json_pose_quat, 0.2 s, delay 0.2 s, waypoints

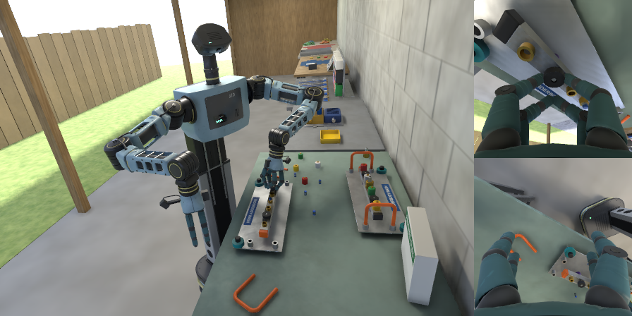R 459 -417 1030, 0 1 -100, -91 42 0, 112, tips 18 -65 131, 19 65 131, -19 65 131, -19 -65 131. L 341 18 928, -3 -30 -95, 99 -10 0, 24, tips 19 21 130, 19 -19 131, -19 -5 126, -19 6 126. Base. Camera 1156 -749 1607, -73 54 -43, 64 76 -12
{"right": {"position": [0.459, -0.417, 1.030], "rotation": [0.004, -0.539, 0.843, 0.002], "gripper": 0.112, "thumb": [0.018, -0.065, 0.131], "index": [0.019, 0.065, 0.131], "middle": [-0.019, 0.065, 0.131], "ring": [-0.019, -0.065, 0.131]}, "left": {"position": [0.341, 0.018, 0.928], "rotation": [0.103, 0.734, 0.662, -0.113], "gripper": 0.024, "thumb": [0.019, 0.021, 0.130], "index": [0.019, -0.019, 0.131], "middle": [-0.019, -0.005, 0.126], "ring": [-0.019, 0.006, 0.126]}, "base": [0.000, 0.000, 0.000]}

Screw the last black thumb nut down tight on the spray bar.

{"right": {"position": [0.459, -0.416, 1.030], "thumb": [0.019, -0.064, 0.131], "index": [0.019, 0.064, 0.131]}, "left": {"position": [0.329, 0.027, 0.927], "rotation": [0.033, 0.967, 0.203, -0.151], "gripper": 0.009, "thumb": [0.019, 0.000, 0.123], "index": [0.019, 0.010, 0.117], "middle": [-0.019, 0.008, 0.119], "ring": [-0.019, -0.008, 0.118]}, "base": [0.000, -0.001, 0.000]}
